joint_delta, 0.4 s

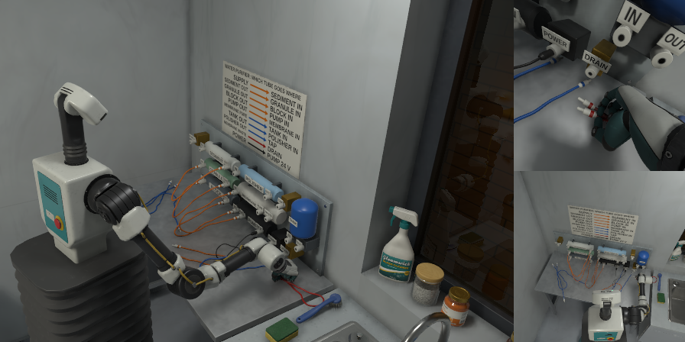R joints 20 25 76 32 -57 9, 551 -388 821, 5 24 -97, 98 -21 0, 0, tips 19 37 106, 21 53 107, 6 44 64, -10 41 57, -22 41 52. Torso joints 397. Base. Camera -600 -1219 1970, 68 58 -44, 66 -75 5

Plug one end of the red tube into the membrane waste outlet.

R475514554495478541500t501510494i500491495m500501499r500501498l500501499
